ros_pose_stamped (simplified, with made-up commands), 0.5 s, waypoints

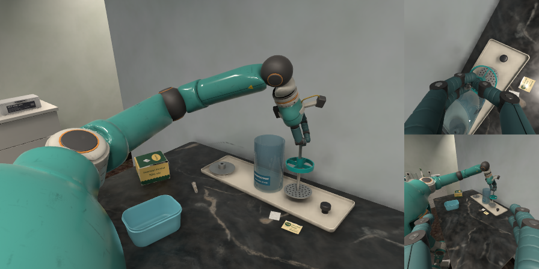R 430 -216 360, 1 98 -22, 100 0 2, 126, tips 0 -75 146, 12 74 147, -12 74 147. L 650 338 201, 47 16 -87, -48 -78 -40, 0, tips 0 8 144, 12 0 143, -12 -10 147. Base. Camera 217 -264 508, 22 90 -37, 96 -26 -6
right_pose: {position: {x: 0.4297, y: -0.2161, z: 0.3602}, orientation: {x: -0.547, y: -0.555, z: -0.449, w: 0.437}}
right_gripper: {position: 0.1261}
right_thumb: {thumb_x: 0.0000, thumb_y: -0.0749, thumb_z: 0.1456}
right_index: {index_x: 0.0115, index_y: 0.0736, index_z: 0.1467}
right_middle: {middle_x: -0.0115, middle_y: 0.0736, middle_z: 0.1467}
left_pose: {position: {x: 0.6497, y: 0.3384, z: 0.2008}, orientation: {x: -0.921, y: 0.292, z: -0.207, w: 0.152}}
left_gripper: {position: 0.0000}
left_thumb: {thumb_x: 0.0000, thumb_y: 0.0077, thumb_z: 0.1444}
left_index: {index_x: 0.0115, index_y: -0.0001, index_z: 0.1435}
left_middle: {middle_x: -0.0115, middle_y: -0.0096, middle_z: 0.1466}
base: {forward: 0.0000, left: 0.0000, turn_left: 0.000}

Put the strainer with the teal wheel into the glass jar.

right_pose: {position: {x: 0.4295, y: -0.2163, z: 0.3602}, orientation: {x: -0.547, y: -0.555, z: -0.449, w: 0.437}}
left_pose: {position: {x: 0.6465, y: 0.3455, z: 0.3478}, orientation: {x: -0.925, y: 0.279, z: -0.206, w: 0.155}}
left_thumb: {thumb_x: 0.0000, thumb_y: -0.0040, thumb_z: 0.1379}
left_index: {index_x: 0.0115, index_y: 0.0038, index_z: 0.1408}
left_middle: {middle_x: -0.0115, middle_y: 0.0049, middle_z: 0.1401}
base: {forward: -0.0001, left: -0.0001, turn_left: 0.000}
